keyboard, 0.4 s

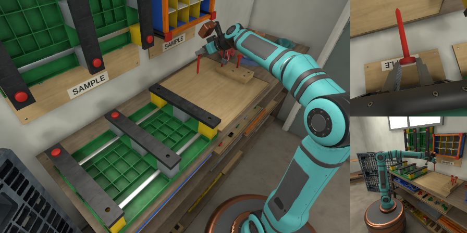R 130 529 1013, -60 58 54, -67 0 -74, 30. Camera 788, 0 70 72, 100 -1 0

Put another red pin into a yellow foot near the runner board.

> a97 r10 s62 x9
